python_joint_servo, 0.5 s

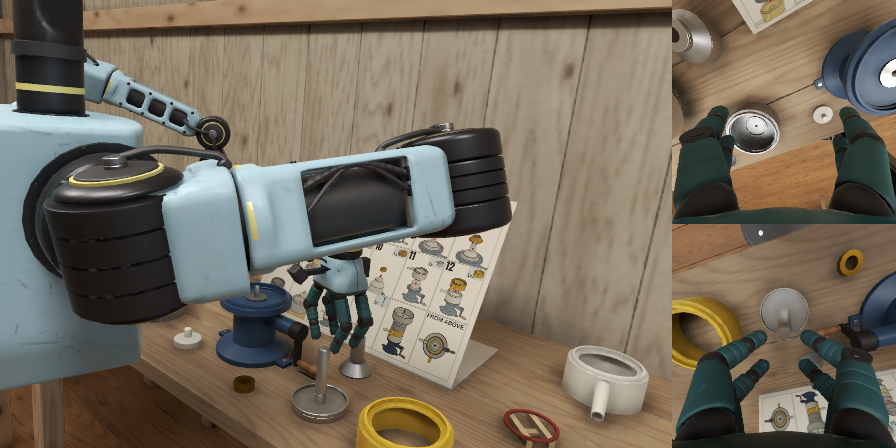R joints 102 16 -107 96 100 -75 -15, 435 -3 122, 0 0 -100, -2 100 0, 34, tips 19 -25 131, 19 25 131, -19 25 131, -19 -25 131. L joints -2 119 -6 119 -68 69 -74, 380 383 181, 0 0 -100, -15 -99 0, 112, tips 19 66 131, 19 -66 131, -19 -66 131, -19 66 131. Torso joints 620. Base. Camera -16 -594 473, 58 79 -22, 82 -57 9
right.servo_j([1.773, 0.281, -1.866, 1.671, 1.743, -1.315, -0.254])
right.gripper.move(0.034)
right.move_thumb(0.019, -0.025, 0.131)
right.move_index(0.019, 0.025, 0.131)
right.move_middle(-0.019, 0.025, 0.131)
right.move_ring(-0.019, -0.025, 0.131)
left.servo_j([-0.037, 2.080, -0.102, 2.085, -1.180, 1.209, -1.299])
left.gripper.move(0.112)
left.move_thumb(0.019, 0.066, 0.131)
left.move_index(0.019, -0.066, 0.131)
left.move_middle(-0.019, -0.066, 0.131)
left.move_ring(-0.019, 0.066, 0.131)
torso.move(0.620)
base.move(0.000, 0.000, 0.000)

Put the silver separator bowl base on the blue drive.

right.servo_j([1.725, 0.268, -1.894, 1.657, 1.698, -1.278, -0.248])
left.servo_j([-0.036, 2.080, -0.103, 2.086, -1.180, 1.209, -1.299])
